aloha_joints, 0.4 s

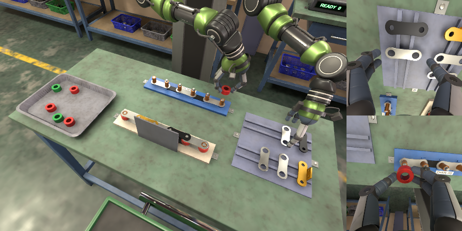R joints -52 2 92 23 -62 142, 329 162 949, 0 -1 -100, -8 -100 1, 27, tips 0 -22 145, 12 23 147, -12 22 146. L joints 33 -3 89 32 -61 124, 444 401 895, -2 0 -100, 97 -23 -2, 98, tips 0 58 145, 12 -57 147, -12 -57 146. Torso joints 816. Base. Camera 884 43 1439, -62 -9 -78, -18 98 2
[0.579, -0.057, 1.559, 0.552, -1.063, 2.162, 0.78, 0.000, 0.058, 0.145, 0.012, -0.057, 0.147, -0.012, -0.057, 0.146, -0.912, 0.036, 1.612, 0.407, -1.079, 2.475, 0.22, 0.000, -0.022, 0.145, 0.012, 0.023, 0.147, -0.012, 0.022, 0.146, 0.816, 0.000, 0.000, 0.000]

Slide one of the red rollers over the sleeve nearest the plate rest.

[0.578, -0.038, 1.444, 0.585, -0.987, 2.095, 0.78, 0.000, 0.058, 0.145, 0.012, -0.056, 0.147, -0.012, -0.057, 0.146, -0.908, 0.046, 1.492, 0.437, -0.980, 2.418, 0.10, 0.000, -0.014, 0.142, 0.012, 0.015, 0.145, -0.012, 0.016, 0.144, 0.816, 0.000, 0.000, 0.000]
